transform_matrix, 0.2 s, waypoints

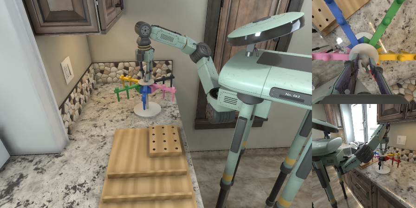R 643 59 228, 0 0 -100, 100 5 0, 28. Base. Camera 27 841 654, 49 -70 -52, -83 -56 -2
matrix: -0.052 0.999 -0.003 0.643 0.999 0.052 -0.003 0.059 -0.002 -0.003 -1.000 0.228; gripper: 0.028
base: 0.000 0.000 0.000

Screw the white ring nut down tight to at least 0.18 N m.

matrix: 0.421 0.907 -0.004 0.642 0.907 -0.421 -0.001 0.060 -0.002 -0.003 -1.000 0.228; gripper: 0.018
